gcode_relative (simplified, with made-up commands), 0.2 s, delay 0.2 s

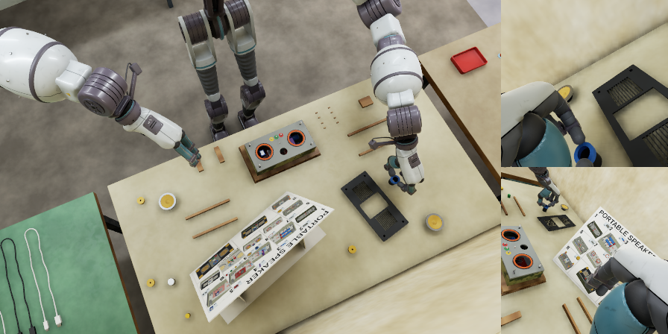R 439 -316 272, -1 0 -100, 82 57 0, 119, tips 21 -14 152, 30 130 154, 6 130 155. L 759 304 40, 1 1 -100, -99 -16 -1, 11, tips 24 -35 134, 26 -78 136, 9 -55 80. Base. Camera 861 -262 1185, -29 12 -95, 41 91 -1

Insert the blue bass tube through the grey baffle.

T2 G91 G1 X-28.4 Y-36.0 Z9.9 A0.0 B-0.1 C-4.6 S0.0
